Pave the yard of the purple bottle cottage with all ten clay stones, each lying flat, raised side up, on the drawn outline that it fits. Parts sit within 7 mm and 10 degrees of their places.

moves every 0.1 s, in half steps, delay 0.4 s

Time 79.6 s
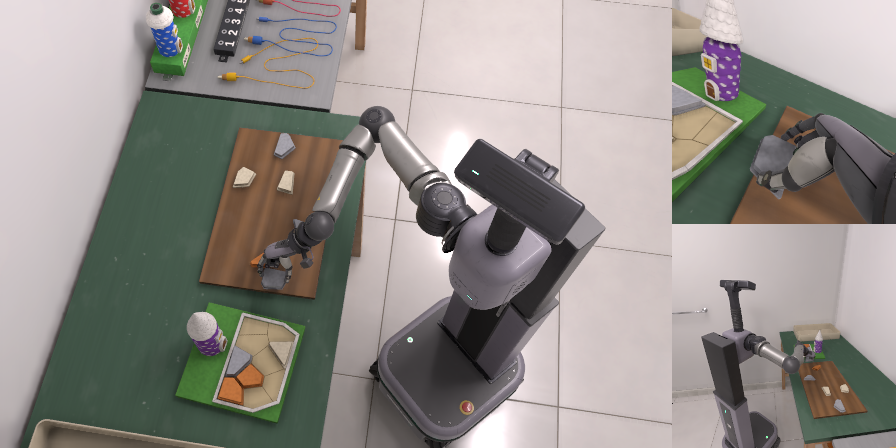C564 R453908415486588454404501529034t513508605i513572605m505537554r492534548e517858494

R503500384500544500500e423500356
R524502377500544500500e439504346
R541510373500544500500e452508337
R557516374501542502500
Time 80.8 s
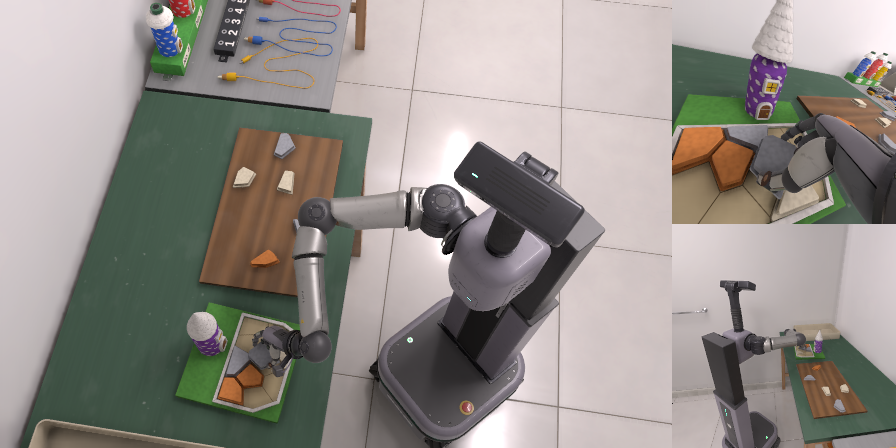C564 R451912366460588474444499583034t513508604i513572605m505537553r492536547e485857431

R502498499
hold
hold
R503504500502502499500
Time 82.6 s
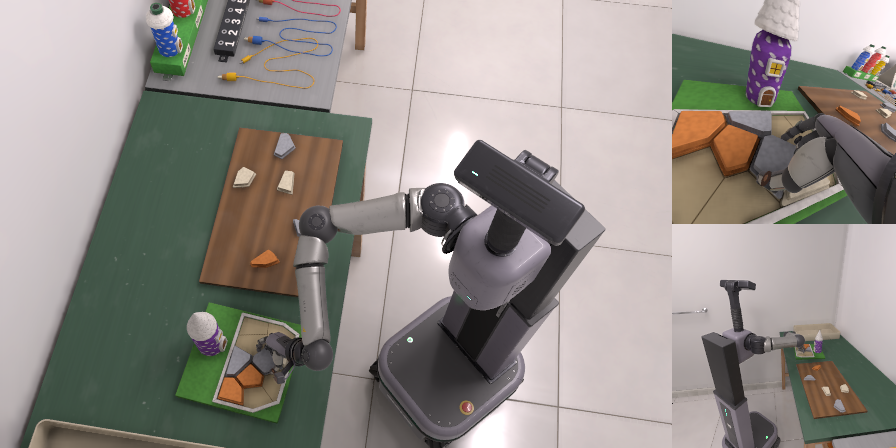C564 R451919366460588475446500584034t513508604i513572605m505537553r492536547e485861428

Rt501500500i500499500
Rt500498500i500501500
Rt500497500i500503500
Rt500497500i500503500
hold
Rt500498500m500499504r500499503
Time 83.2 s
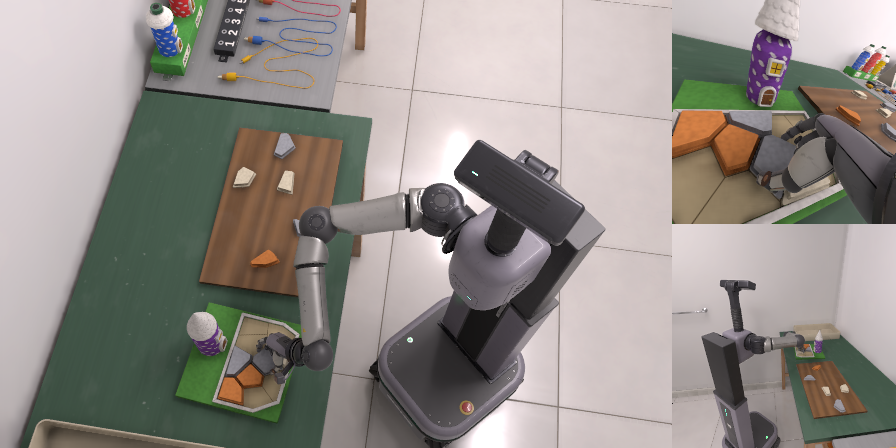C564 R452919366460588475446500584035t513507604i513572605m505537553r492536547e485861428

Rm500500505r500499504
Rm500500505r500499504
Rm500500505r500499505
R503494500m500500504r500499504
R503488500m500500504r500499503
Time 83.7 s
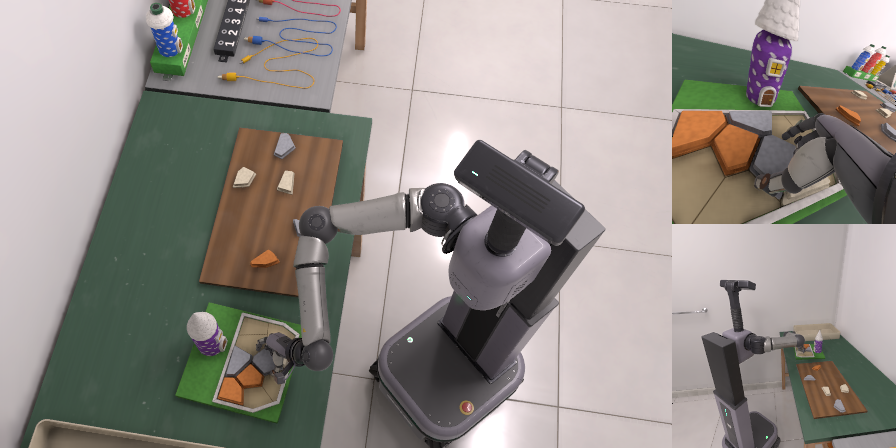C564 R452919366460588475446500584040t513503604i513575605m505537555r492535548e485861428

R503476503t500505500i500495500r500500502
R502464509
R502456527500502500500t500505500i500495500
R500452557500504500500t500504500i500495500e497482557
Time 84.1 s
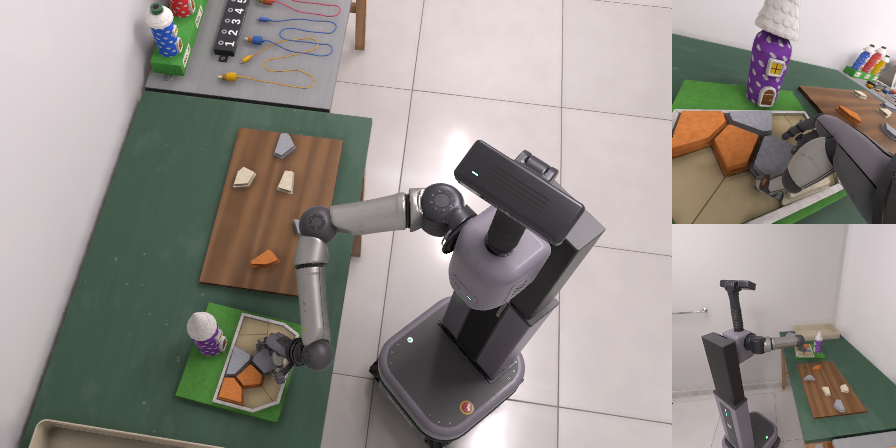C564 R452919366460588475446500584041t513502604i513575605m505537561r492534554e485861428

R497454588498506501500t500504500e501484590
R496462615500506503500t500504500e507484613
R495472633500508503500t500504500i500496500m500500499r500500499e517488625
R497486639500508503500t500502500i500499500m500499500r500499500e528494629
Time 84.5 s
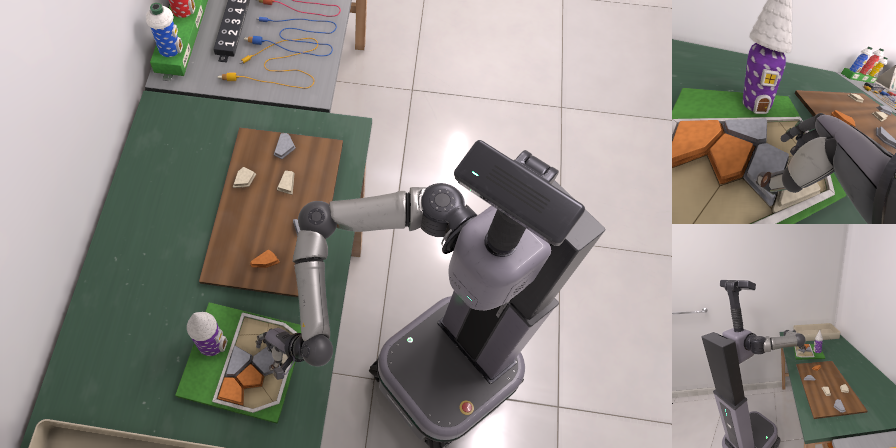C564 R451913368460588475447500585034t513507604i513570605m505537562r492534555e485858430

R496494640500508503500
R496498640500508500500r500500501
R496500640500508500500i500501500
R496506640498508501500
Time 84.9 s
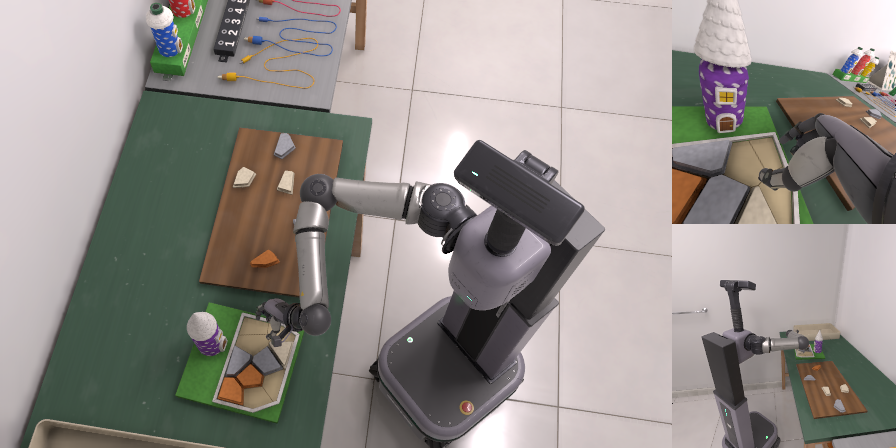C564 R450907386458588476450500586027t513512604i513566605m505537562r492534555e485855446

R495512636500508503500m500501500
R495520630500508503500
R496526609
R498528579501506502500
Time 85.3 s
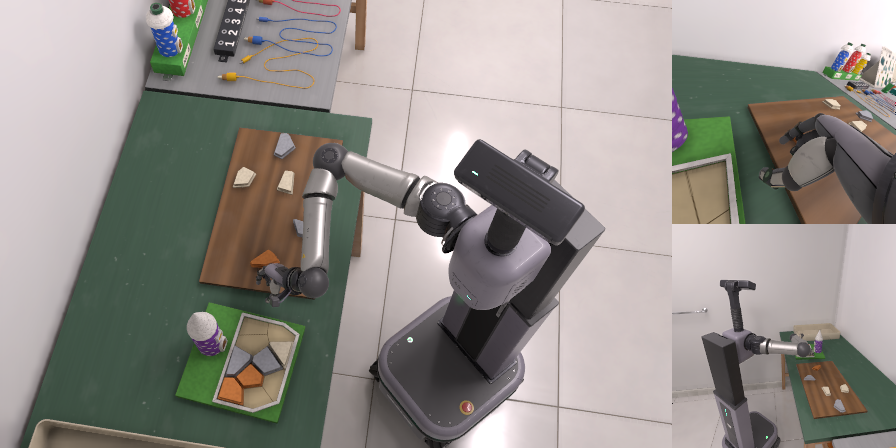C564 R449907409457587477453500588026t513512604i513566605m505536562r492534556e493855467

R500528547
R501522523
R501516507
R501508502
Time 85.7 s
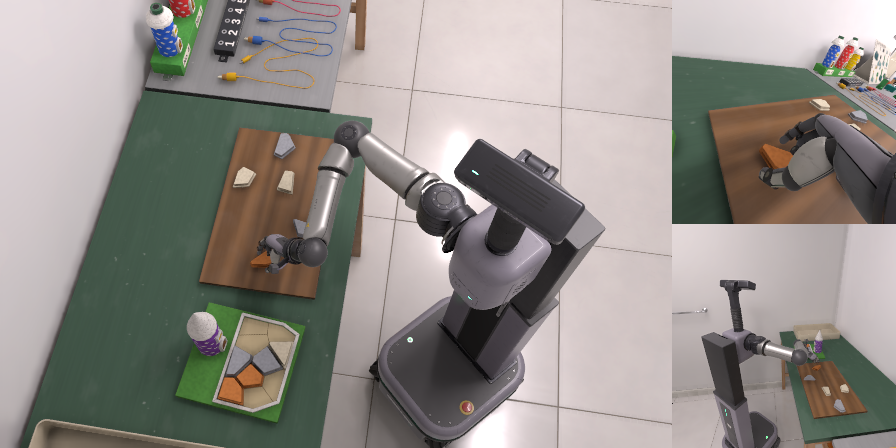C564 R448911430455587478457500590027t513512604i513567605m505537562r492534556e505856484

hold
hold
hold
R502504499
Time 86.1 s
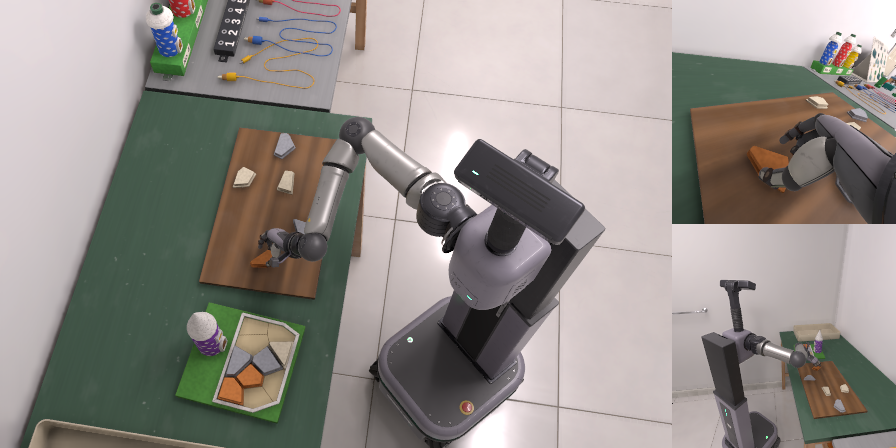C564 R448914434454587480458499591027t513512604i513567605m505537562r492534556e508857487

R502512499
R502520499
R500524497500498500500t500504500i500496500
R500522497t500505500i500495500
R500518497i500495500
R502510499t500504500i500495500
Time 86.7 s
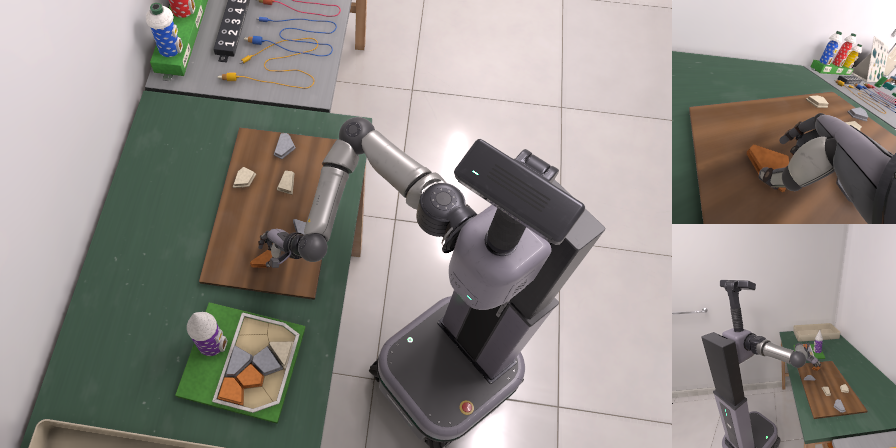C564 R448915434454587480458499591027t513512604i513567605m505537562r492534556e508857487

Rt500504500i500495500
Rt499500500i500499500
Rt500504499i501495499m500500499r500500499
Rt500508498i501492498m500500497r500500497
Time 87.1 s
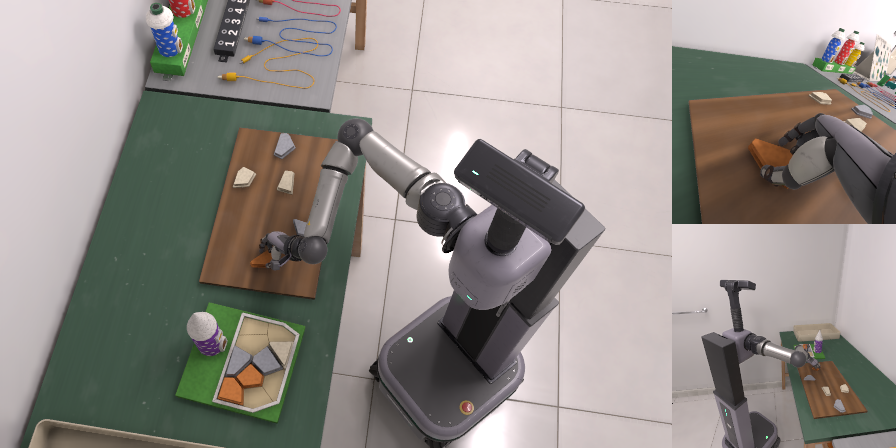C564 R448919434455587479457499590021t513516604i513562605m505537562r492534556e507857486

hold
R502494499t500508499i500492499m500500497
R502486499m500500497r500500498
R503474497r500500498
R502462496500496500500i501492498m500500497r500500498
R504452492500488500500
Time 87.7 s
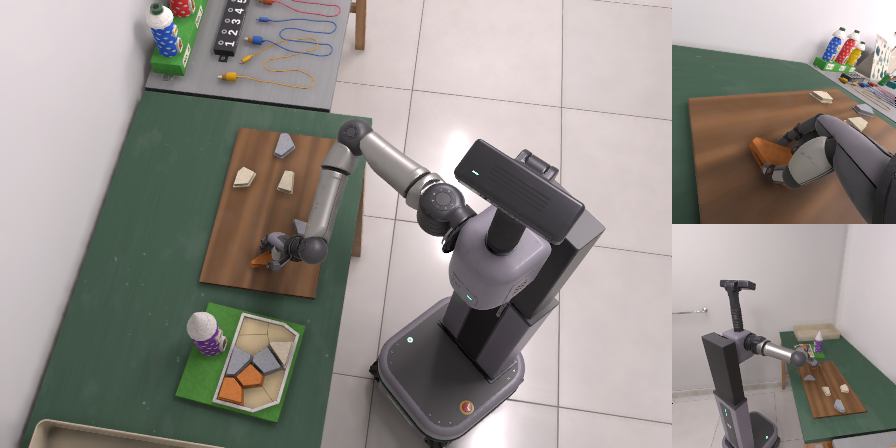C564 R448920434455587479457499590018t513518604i513560605m505537560r492534554e507857486

R504446486498476501500m500500498r500500498
R505450478500464500500m500500498r500500498
R506458472500456500500
R506472467500450500500m500501498r500501498
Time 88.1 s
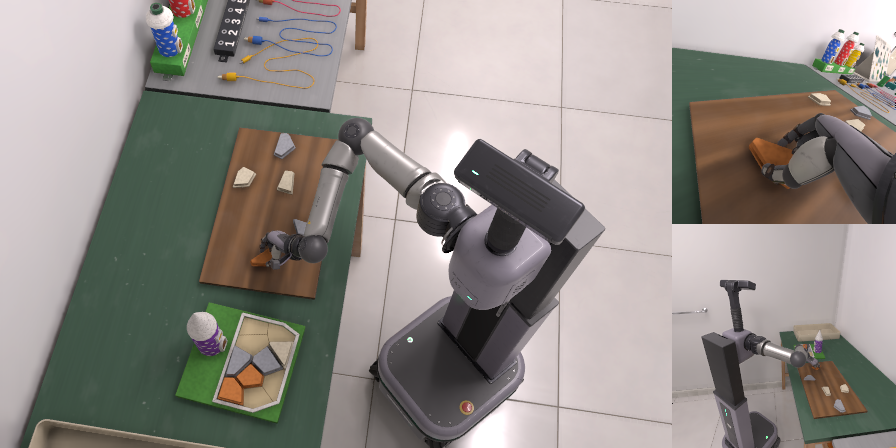C564 R448917434455587479457499590018t513518604i512560606m505537557r492534551e508857487

R505484465500448500500
R505492465500448503500
R505496465500448503500
R506498464500448500500r500501499
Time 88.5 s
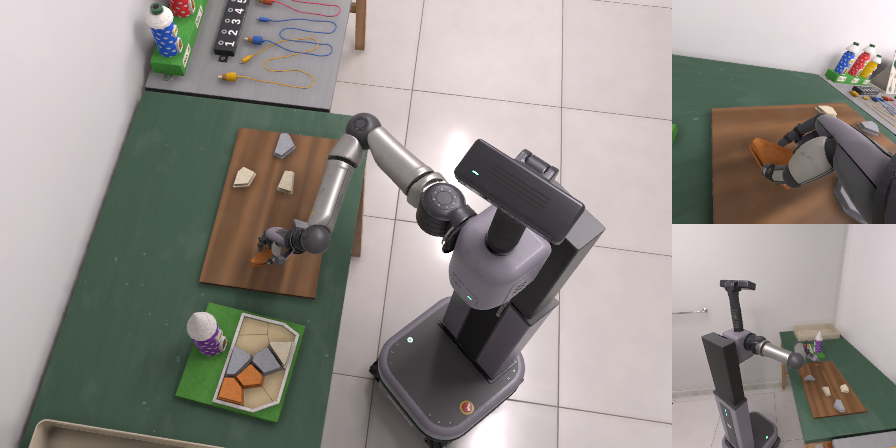C564 R449909431459587472443500582018t513518604i513559605m505537554r492534549e512857491

R506498464500448500500
R505498465500448500500
R505498465500448500500e509490508
R504498463500448500500e505492503
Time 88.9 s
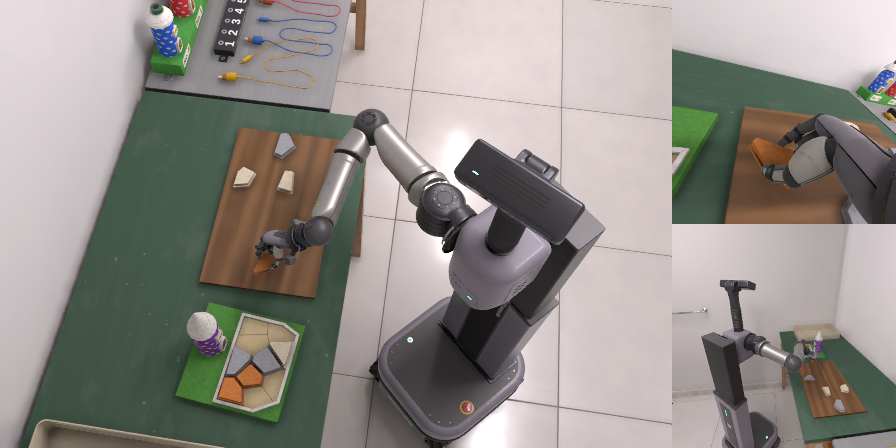C564 R450907426468586461422499562019t513518604i513559605m505538553r492535548e517857494

R505498462500448500500e501492502
R505498462498450501500
R505498462498450501500
R505498462498450501500
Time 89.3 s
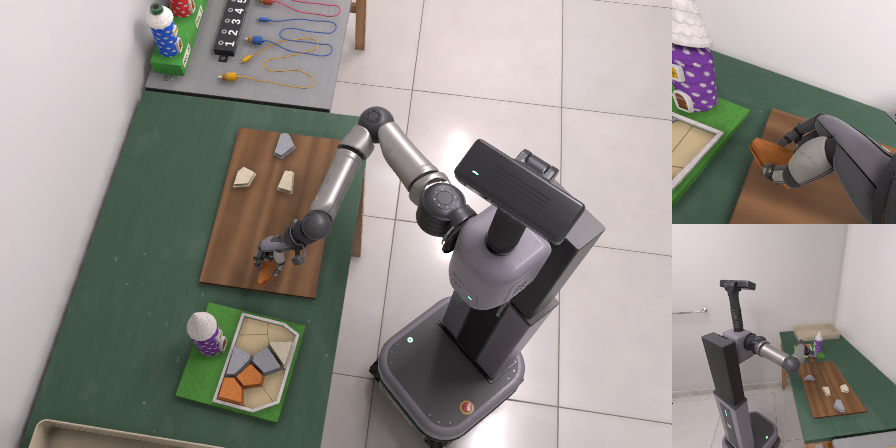C564 R451907420481587454407500537019t513518604i513559605m505538553r492536547e520857495

R504500461500448500500
R504500461500448500500
R504498461500448500500
R504498461500448500500
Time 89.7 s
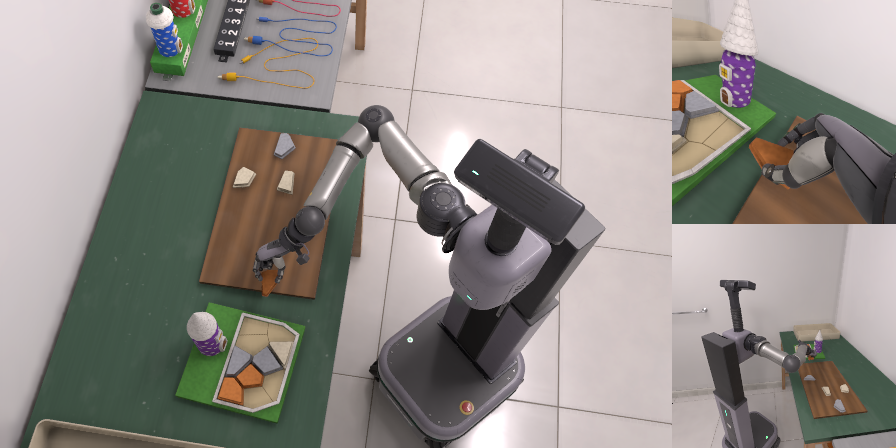C564 R452907414495586450400499509019t513518604i513559605m505538553r492536547e519856495

R504498461500448500500
R505498459500448500500
R505498459498448501500
R505498459498448501500
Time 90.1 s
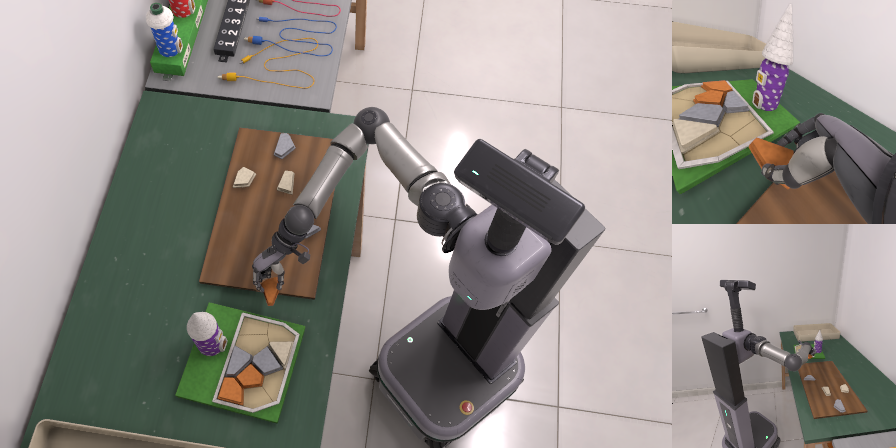C564 R453907408510586451402500480019t513518604i513559605m505538553r492536547e516856493

R505498459498448501500
R507498458500448500500
R507498458500448500500
R507498458500448500500
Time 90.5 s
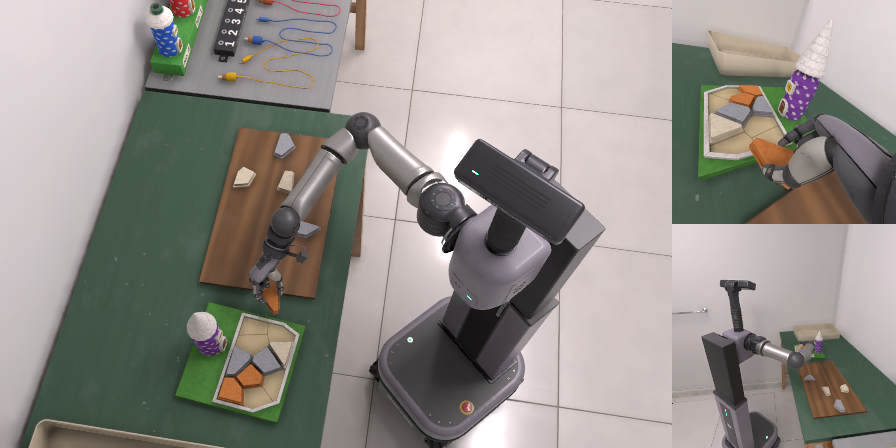C564 R454907402524586456412500453019t513518604i513559605m505538553r492536547e511856489

R507498458498446501500
R508500460498446501500
R507504458500448503500
R508510460501450502500e458512433
